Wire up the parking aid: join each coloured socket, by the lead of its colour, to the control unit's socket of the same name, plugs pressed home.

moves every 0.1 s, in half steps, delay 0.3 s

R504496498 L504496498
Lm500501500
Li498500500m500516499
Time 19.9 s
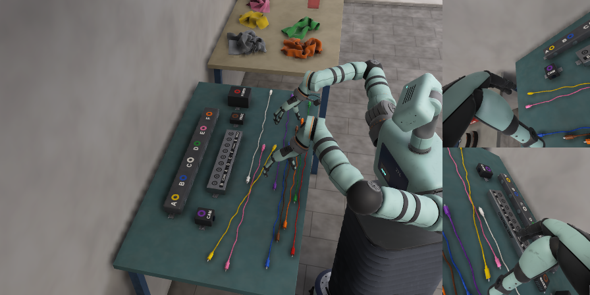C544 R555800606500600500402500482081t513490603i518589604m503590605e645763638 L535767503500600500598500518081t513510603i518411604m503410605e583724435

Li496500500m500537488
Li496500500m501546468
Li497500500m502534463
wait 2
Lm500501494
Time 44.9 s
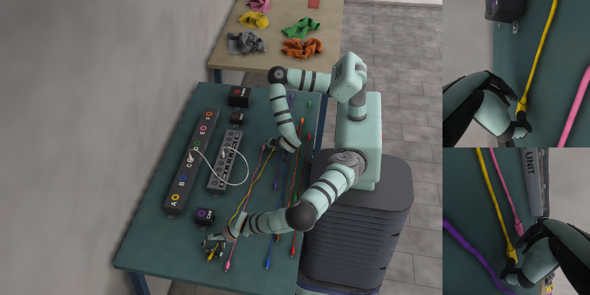C544 R543851616523582553410498544011t515523591i514556592m505536562e547765638 L471851474471582450588502452012t514477590i514444592m505463562e547763452

Rt500499501
Rt500502501i500497500 Lt500498501i500503500
R502498501t501504500i501495500 L503496503t501495501i501505500
R502496501 L503494503t501496500i501505500
Rt501503500i501495500 L500494502t501497500i501505500
R502496501i500495500 L500494500i500505500
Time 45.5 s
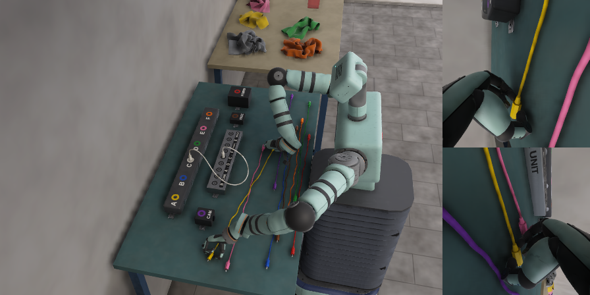C544 R543853616523582552410498544010t514524590i514556592m505536562e547766637 L471852474471582450588502452011t514477590i514444592m505463562e546764452

Rt500497500i500499500 Lt500501500i500502500
R502494501t500504498i501495497m500501499 L504494501t500497497i501505496m500500499
R502488500t501510495i502491494m500500497e501500504 L505488503t501489494i502511493m500500497
R502484500t501506497i501495497e501496506 L503482503t502485492i503514491
R502476500t501507497i501493497m500500497e503486503 L503474503m500500497
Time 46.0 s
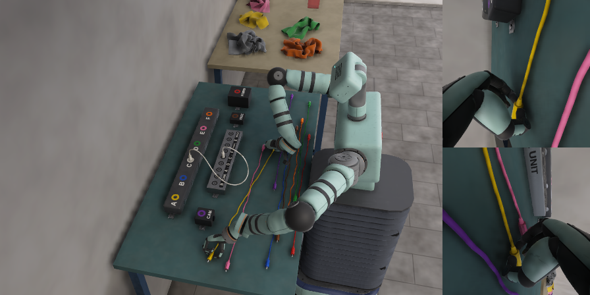C544 R543852616523582552410498544005t515526591i515550592m505536562e547766637 L471852474471582450588502452005t515474591i515450593m505463562e546764452

R500470498m500500497 L505468505t502484492i503515491m500500497
R501478498 L505476505
Rm500500497 Lm500500497
hold
hold
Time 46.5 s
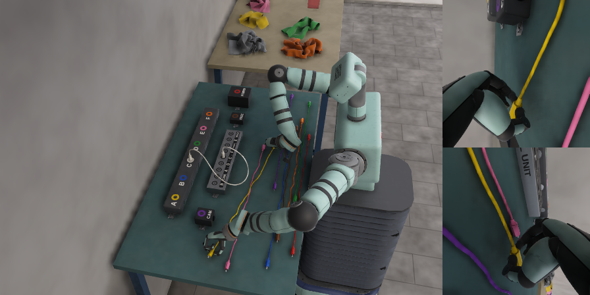C544 R543848616523582552410498543003t515528590i515549591m505536558e547762638 L472847475471582450588502452003t515472589i515452591m505463558e549762451

Rm500501498 Lm500500498
R502498501
L500496502
R502498501 Lm500499498
hold
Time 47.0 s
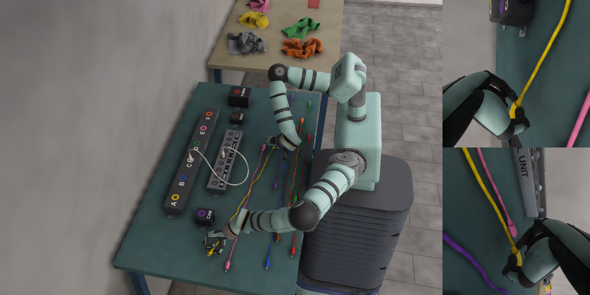C544 R543847616523582552410498544003t515528590i515549591m505537554e547762638 L472847475471582450588502452002t515472590i516452591m505463555e549761451

hold
hold
R499484494495498503500 L503480514506498500500
R494468485489498505500 L504462524514496499500
R492454477482498509500 L506448532521496495500
R489444472476498510500e516474539 L505440538529494493500
